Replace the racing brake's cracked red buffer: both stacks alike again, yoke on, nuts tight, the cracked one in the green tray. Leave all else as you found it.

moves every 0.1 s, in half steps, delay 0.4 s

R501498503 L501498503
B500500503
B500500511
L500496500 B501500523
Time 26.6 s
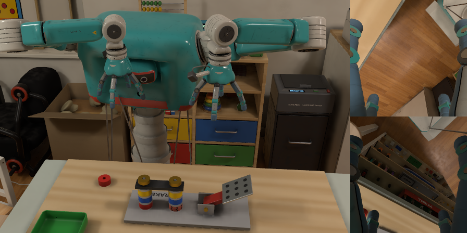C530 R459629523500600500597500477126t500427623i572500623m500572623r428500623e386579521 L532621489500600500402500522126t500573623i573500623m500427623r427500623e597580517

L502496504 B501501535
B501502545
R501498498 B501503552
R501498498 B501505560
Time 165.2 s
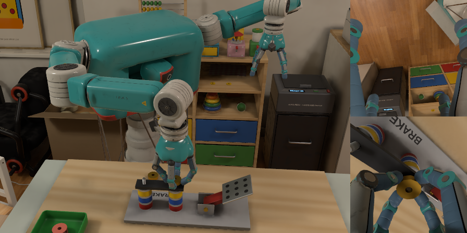C530 R502639431500600500596500471024t500481622i519500623m500519622r482500623e437592463 L582621553500600500415500447126t500573623i573500623m500427623r427500623e608580619

R499496502499610502500
R499496502499610502500e502494501
R499496502498610499500
R499496502498610499500
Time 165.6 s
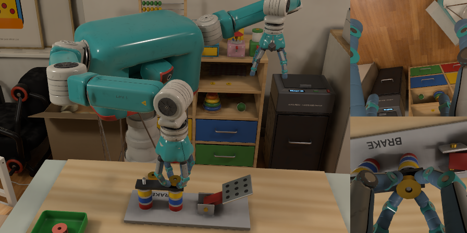C530 R502639431500600500543500410024t500481622i519500623m500519622r482500623e437591463 L582621553500600500415500447126t500573623i573500623m500427623r427500623e608580619

R499496502500610500500i485499493r516499492e502492501 Le500500500
R499496502500610500500
R499496502500610500500t500507497i488499495m500490496r512499495
R499496502500610500500t500503499i496500499m500496499r504500499
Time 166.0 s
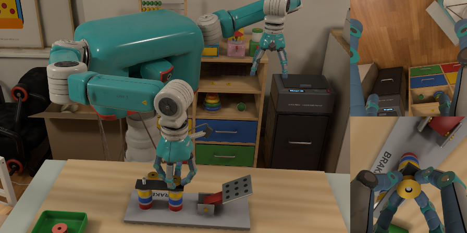C530 R502640431500600500462500407024t500481622i519500623m500519622r481500623e437590463 L582621553500600500415500447126t500573623i573500623m500427623r427500623e608580619

R499496502500602500500t500499500i501500500m500501500r499500500e501492503 Le500500500
R499496502500564500500t500498500i502500500m500502500r498500500
R499498502t500497500i503500500m500503500r497500500
Rt500496500i504500500m500504500r496500500
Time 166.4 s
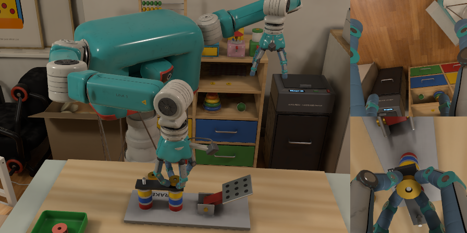C530 R502640431500600500406500466025t500481623i519500623m500519622r481500623e437589464 L582621553500600500415500447126t500573623i573500623m500427623r427500623e608580619

Rt500495500i506500500m500505500r494500500
Rt500496500m500504500r495500500
Rt500497500m500503500
R499496502500480500500r498500500
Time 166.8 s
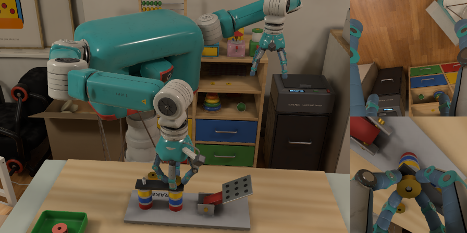C530 R502639431500600501401500514029t500479623i521500623m500521623r479500623e437588464 L582621553500600500415500447126t500573623i573500623m500427623r427500623e608580619

R499496502500436500500
R499498502498402499500m500501500
R499498502500392500500
R498496499500392500500e503498502
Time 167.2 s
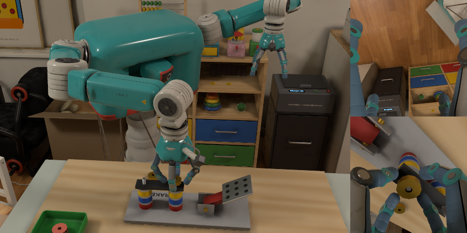C530 R502640431500600501401500514039t500474623i527500623m500526623r474500623e437588464 L582621553500600500415500447126t500573623i573500623m500427623r427500623e608580619

R500496500500392500500
R499496502500392500500
R499498502500390500500
R499496502500390500500
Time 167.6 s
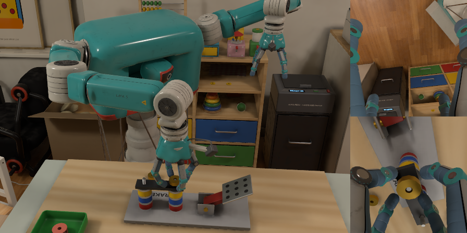C530 R502640431500600500412500453040t500473623i527500623m500527623r473500623e437590464 L582621553500600500415500447126t500573623i573500623m500427623r427500623e608580619

R499496502500390500500
R499498502500390500500e501498498
R499498502500390500500
R499494502500390500500
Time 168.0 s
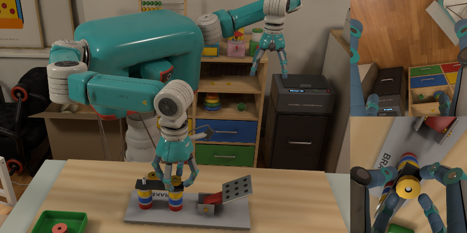C530 R502640431500600500475500403041t500473623i527500623m500527623r473500623e437590463 L582621553500600500415500447126t500573623i573500623m500427623r427500623e608580619

R499496502502392501500
R499498502500392500500
R499498502500390500500e498502499
R499496502500390500500
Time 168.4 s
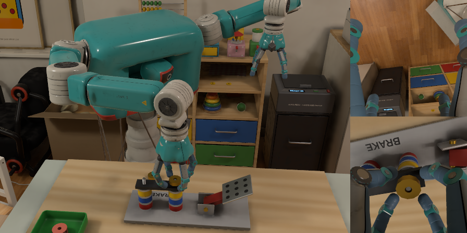C530 R502640431500600500555500417041t500473623i527500623m500527623r473500623e437591463 L582621553500600500415500447126t500573623i573500623m500427623r427500623e608580619

R499496502500390500500
R499496502500392500500e500498500
R499498502500390500500
R499496502500390500500
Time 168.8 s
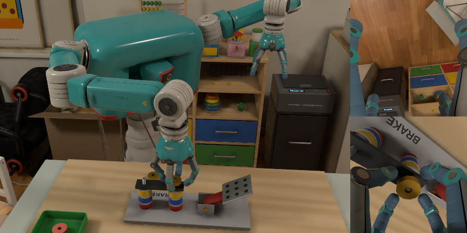C530 R502640431500600500599500484041t500473623i527500623m500527623r473500623e437592463 L582621553500600500415500447126t500573623i573500623m500427623r427500623e608580619

R499500502502390501500
R500498500500392500500
R499496502500392500500e500498500
R499496502500390500500t500504500i495500500m500496500r505500500
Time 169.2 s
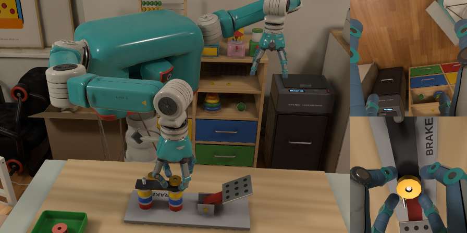C530 R502639431500600500578500562041t500473623i527500623m500527623r473500623e437592463 L582621553500600500415500447126t500573623i573500623m500427623r427500623e608580619

R500496500500390500500
R499496502500392500500t500504500i495500500m500496500r505500500
R499496502500392500500t500504500i495500500m500496500r505500500e500498500
R499496502501410498500t500504500i495500500m500496500r505500500
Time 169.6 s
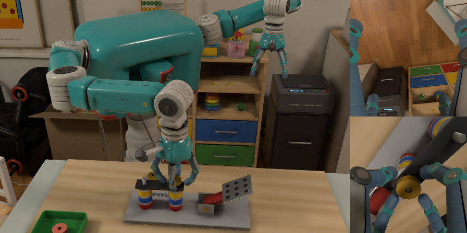C530 R502640431500600500507500600041t500473623i527500623m500527623r473500623e437593463 L582621553500600500415500447126t500573623i573500623m500427623r427500623e608580619

R499496502501454498500t500504500i495500500m500496500r505500500
R497498501500488500500i499500499m500496500r501500499
Rt500502499i495500498m500497499r505500498
R499498502t500508496i486500493m500488494r514500493
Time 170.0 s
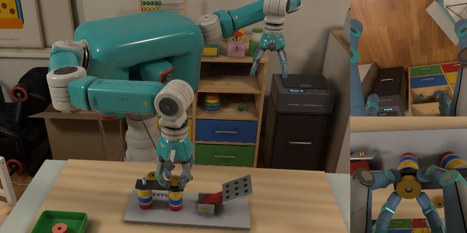C530 R502640431500600500431500572032t500478623i522500623m500523623r478500623e437594463 L582621553500600500415500447126t500573623i573500623m500427623r427500623e608580619

R499498502500522500500t500514493i478500489m500481490r522500489
R499498502500564500500t500516492i476500487m500479488r524500487
R499496502498596499500m500480489
R499496502500608500500t500514493i478500488e500496500
